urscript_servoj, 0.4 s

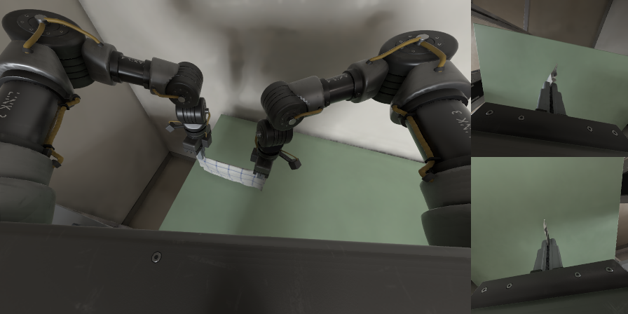R joints 94 11 -107 119 -71 0 124, 382 -73 981, -10 4 -99, -95 30 10, 3. L joints 98 19 -113 109 -70 5 71, 452 151 980, -9 3 -100, 95 -30 -10, 3. Torso joints 830. Base. Head 3 58. Camera 119 4 1511, 53 3 -85, 5 -100 0
servoj([1.6366, 0.1966, -1.8646, 2.0738, -1.2312, 0.0064, 2.1562]) # right
rq_move(249) # right
servoj([1.7029, 0.3322, -1.9767, 1.9076, -1.2216, 0.0930, 1.2407]) # left
rq_move(249) # left
set_torso([0.830])
set_base([0.000, 0.000, 0.0000])
set_head([0.0513, 1.0122])

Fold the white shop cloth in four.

servoj([1.5988, 0.1726, -1.8586, 2.2071, -1.2169, -0.0247, 2.2949]) # right
rq_move(255) # right
servoj([1.6717, 0.3482, -1.9583, 2.0825, -1.2375, 0.0656, 1.4094]) # left
rq_move(245) # left
set_torso([0.834])
set_base([0.000, 0.000, -0.0004])
set_head([0.0485, 1.0116])
